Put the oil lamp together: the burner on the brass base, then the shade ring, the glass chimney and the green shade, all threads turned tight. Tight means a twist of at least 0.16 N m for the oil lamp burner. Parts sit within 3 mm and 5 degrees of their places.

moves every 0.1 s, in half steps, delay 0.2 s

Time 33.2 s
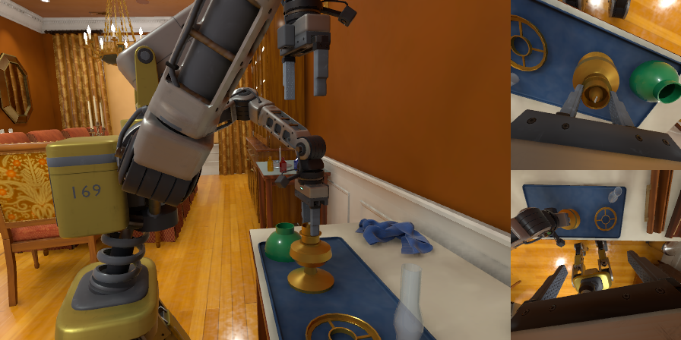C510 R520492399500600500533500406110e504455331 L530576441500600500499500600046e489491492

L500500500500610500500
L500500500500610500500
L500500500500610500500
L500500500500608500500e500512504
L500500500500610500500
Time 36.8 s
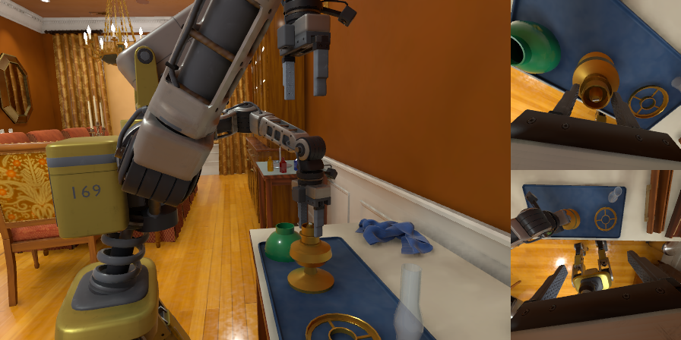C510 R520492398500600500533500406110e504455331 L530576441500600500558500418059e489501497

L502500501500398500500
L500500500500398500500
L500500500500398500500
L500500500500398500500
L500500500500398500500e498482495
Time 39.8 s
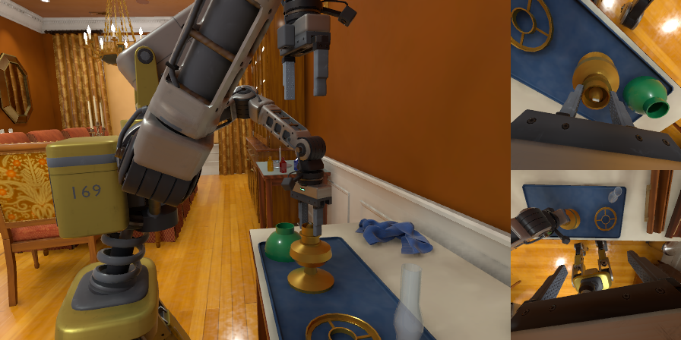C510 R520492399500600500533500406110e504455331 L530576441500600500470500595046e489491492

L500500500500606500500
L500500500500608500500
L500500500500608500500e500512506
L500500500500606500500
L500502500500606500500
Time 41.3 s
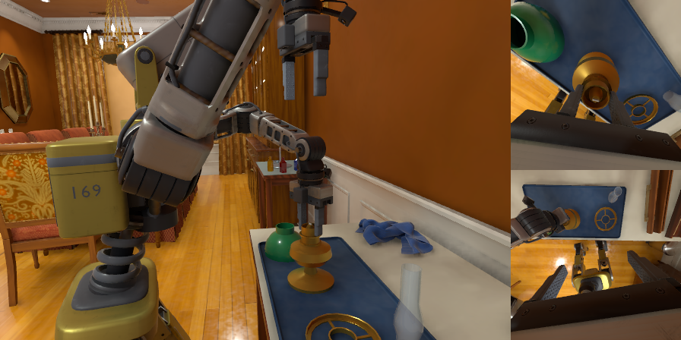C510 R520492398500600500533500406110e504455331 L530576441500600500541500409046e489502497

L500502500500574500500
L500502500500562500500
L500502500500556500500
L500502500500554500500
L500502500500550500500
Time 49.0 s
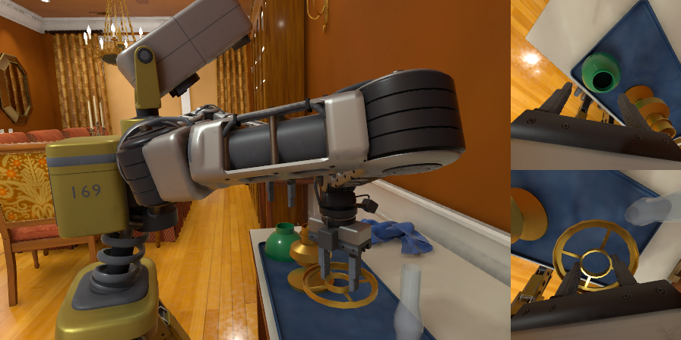C510 R536579393504600502565499424054e533499325 L515571490501600500563499422084e453502526

R490456587504508495500e513472577
R490466591503508497500e510478584
R491472596503506497500
R490478598504506495500
R489482595504506495500
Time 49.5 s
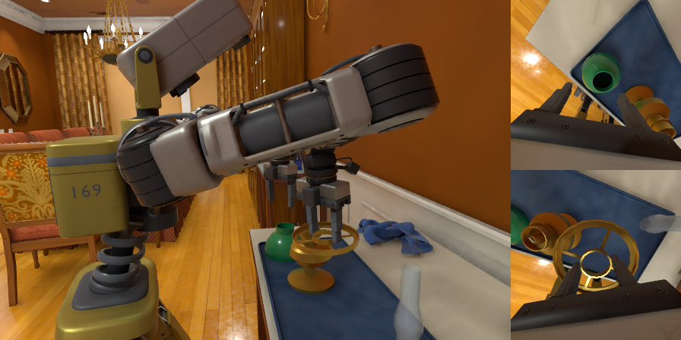C510 R533566416508600505559499420054e536492347 L515571490501600500563499422084e453502526

R488492586503506497500
R492500572503504497500
R496510546503502499500
R497514523503502499500
R499510508
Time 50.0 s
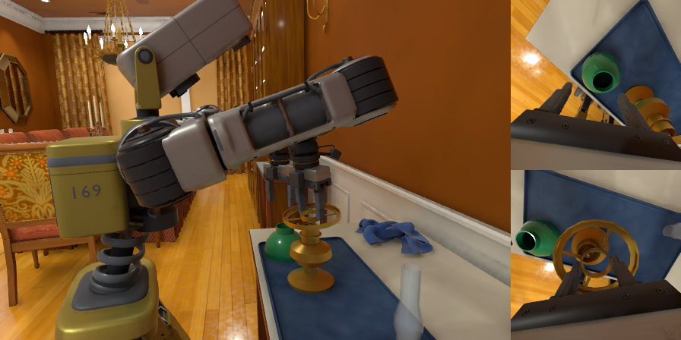C510 R530564439511599507555499417054e534493367 L515571490501600500563499422084e453502526

hold
hold
hold
R501506498
R501512498
R501514498
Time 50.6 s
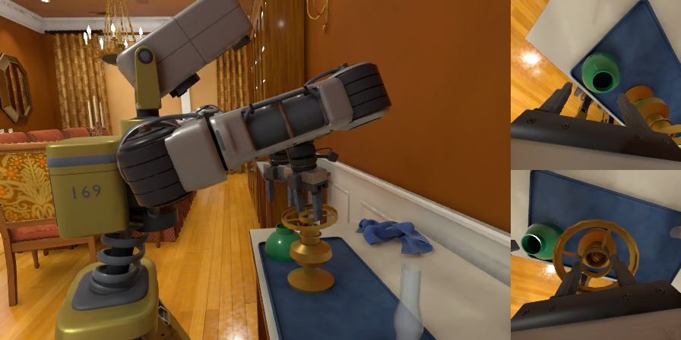C510 R530566441512599508555500416054e535494368 L515571490501600500563499422084e453502526

R501514498e498498504
R500514500e498498504
R500510500e500504504
R502506501497500501500
R502504501497500503500
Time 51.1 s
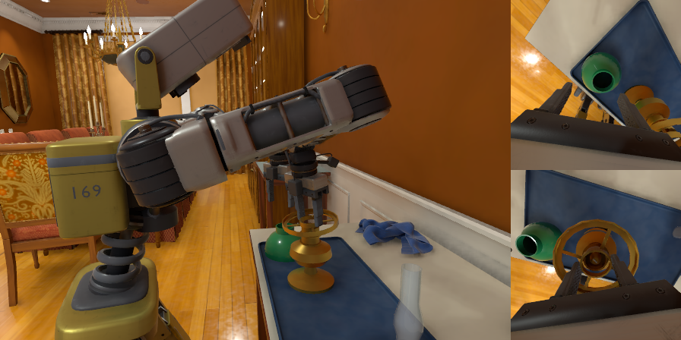C510 R530570441512599508555500416054e535495368 L515571490501600500563499422084e453502526

R501504503495500507500
R501504503494500510500
R502504501494500510500
R500504500494500508500
R500506500495500507500
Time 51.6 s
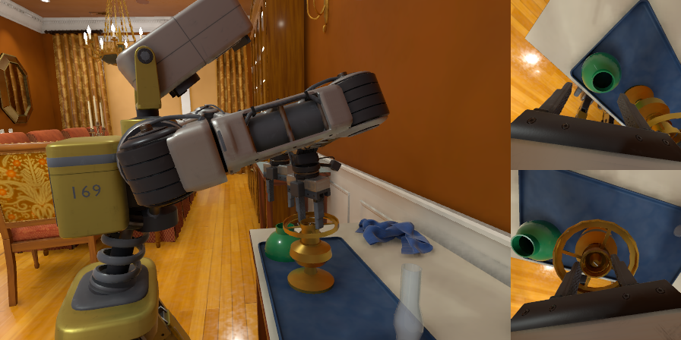C510 R531571441506600503555499416054e535498370 L515571490501600500563499423084e453502526

R500510500496500505500
R500514500498500504500
R498516499
R500514500
R500508500
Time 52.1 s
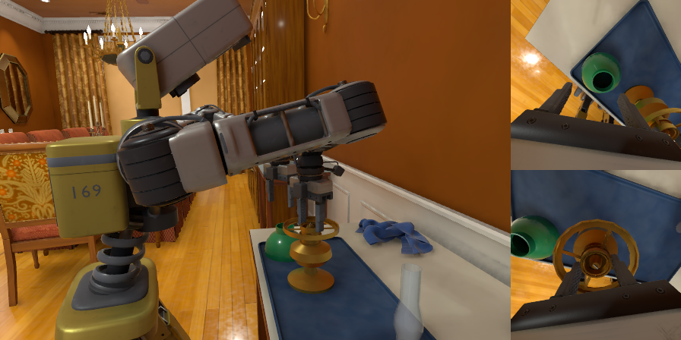C510 R531574441500600500555500416054e535501372 L515571490501600500563499422084e453502526

R500504500
hold
hold
R501502498500500500520
hold
hold
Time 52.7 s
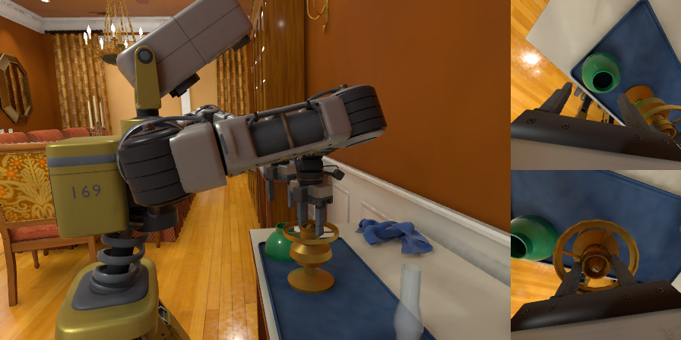C510 R531576441500600500555500416055e535501372 L515571490501600500563499422084e453502526

hold
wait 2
R500490500
R500476500
R501458498
R502448494500500500486
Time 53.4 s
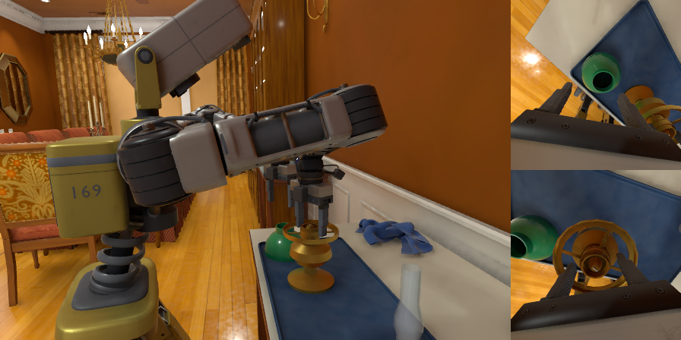C510 R531574441500600500555500416074e535500371 L515571490501600500563499422084e453502526

R514452478
R525464456500502500500
R537478437
R545490423499502502500e506492422
R549500414e503496419
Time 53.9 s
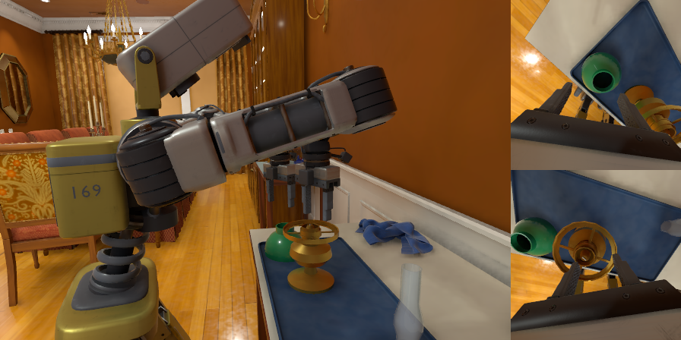C510 R536563432501600500554500416060e536495361 L515571490501600500563499422084e453502526

R549502414500504500500
R548504416
R548504416498502499500
R549506414498502499500
R549504414500504500500
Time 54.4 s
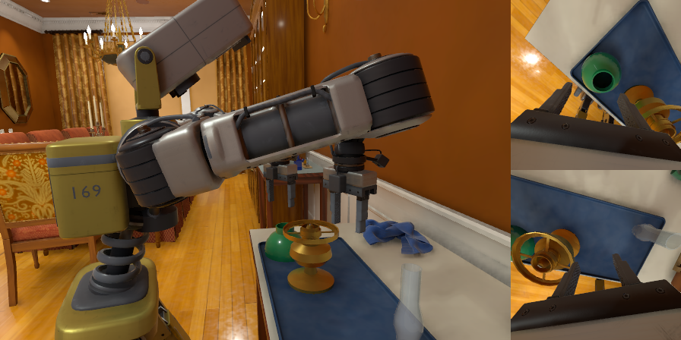C510 R549563409500600500552500414060e536496339 L515571490501600500563499422084e453502526

R549504414e482508434
R547504418500502500500e481506442
R543506427e482506454
R537508437498502499500
R525510456
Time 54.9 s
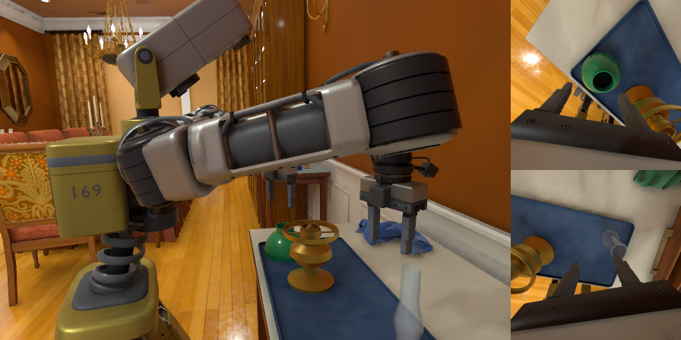C510 R562564386500600501550501413060e531499322 L515571490501600500563499422084e453502526

R513510475
R506506490500500500500
hold
hold
R499500502
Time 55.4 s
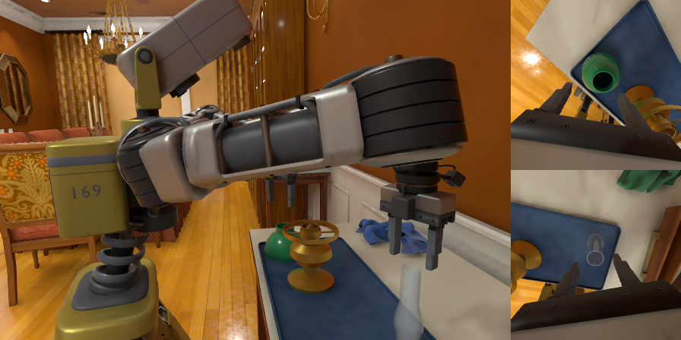C510 R566566379500600500549500413060e529500318 L515571490501600500563499422084e453502526

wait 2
R500510500
R500522500
R500538500
R500550500
R502554501
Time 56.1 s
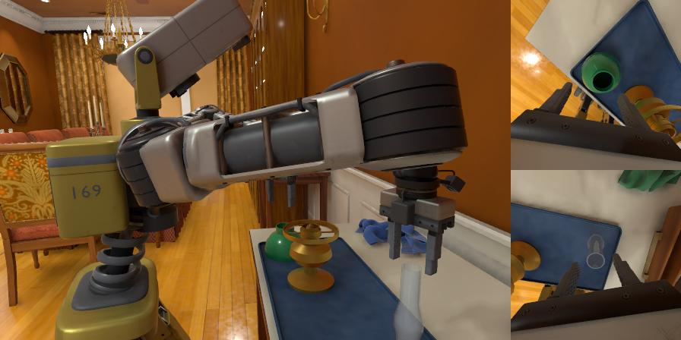C510 R566571379500600500549500413060e530502318 L515571490501600500563499422084e453502526

R500548500
R500534500
R499520502
R500508500
R500502500
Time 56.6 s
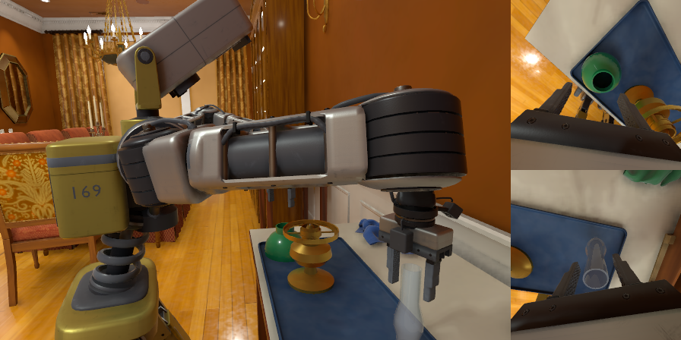C510 R566582380500600500549500413060e531507320 L515571490501600500563499422084e453502526

hold
R500500500500500500460
R500500500500500500460
R500500500500500500460
R500500500500500500490
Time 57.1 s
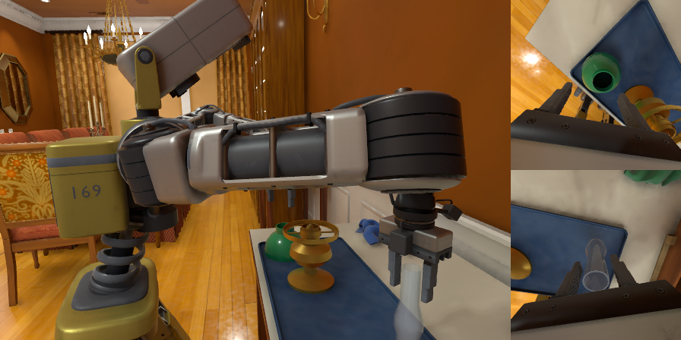C510 R566582380500600500549500413033e531507320 L515571490501600500563499422084e453502526

R500500500500500500490
R500500500500500500490
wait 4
R500488500
R499472502
R494448510501500498500
R486430522e495464502
R475422539502500496500
